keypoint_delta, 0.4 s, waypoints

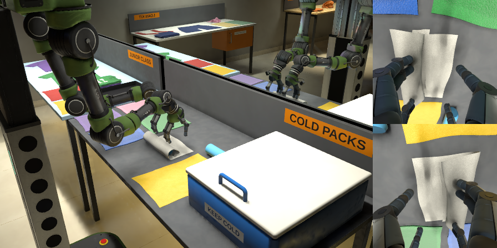R -76 767 1496, 0 100 0, -82 1 -57, 84, tips 0 -52 145, 12 50 147, -12 50 147. L -148 767 1606, 0 100 1, 82 0 57, 85, tips 0 52 145, 12 -50 146, -12 -50 147. Base. Camera 1644, -2 42 91, 100 4 0

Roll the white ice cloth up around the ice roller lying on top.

R472504480500500500500500500t500500500i500500500m500500500 L471504482497500495505500500t500500500i500500500m500500500 B500500500
